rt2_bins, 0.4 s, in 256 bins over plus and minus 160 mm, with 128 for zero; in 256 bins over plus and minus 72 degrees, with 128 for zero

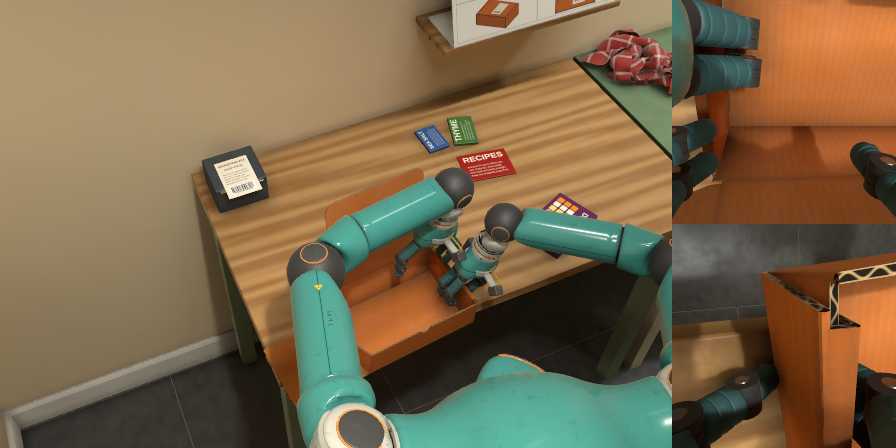R 498 -52 24, 3 28 -96, -28 92 26, 8, tips 0 -11 145, 12 12 146, -12 17 146. L 528 19 109, 8 15 -98, -35 93 12, 85, tips 0 52 146, 12 -50 147, -12 -51 147. Base. Camera -388 298 1364, 64 -8 -77, -14 -99 -2

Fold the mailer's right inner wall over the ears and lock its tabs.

0 128 128 127 128 128 128 255 128 128 128 128 128 128 128 128 128 128 129 117 128 128 128 81 128 128 128 128 128 128 128 128 128 128 128 128
